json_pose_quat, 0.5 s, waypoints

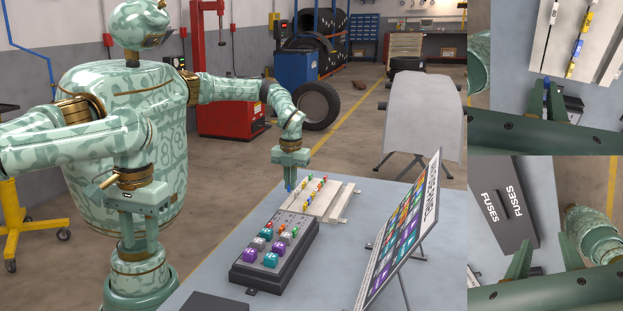R 355 -383 222, -1 0 -100, -100 -7 1, 40. L 426 246 104, 0 1 -100, 100 1 0, 7. Base. Camera 819 -911 618, -43 84 -32, 90 45 -3
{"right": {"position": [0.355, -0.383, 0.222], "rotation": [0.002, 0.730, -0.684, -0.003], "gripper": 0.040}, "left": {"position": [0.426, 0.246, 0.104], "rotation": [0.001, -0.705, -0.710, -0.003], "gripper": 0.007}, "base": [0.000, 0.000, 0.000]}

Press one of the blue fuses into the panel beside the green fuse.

{"left": {"position": [0.494, 0.111, 0.125], "rotation": [0.002, -0.705, -0.710, -0.002], "gripper": 0.000}}
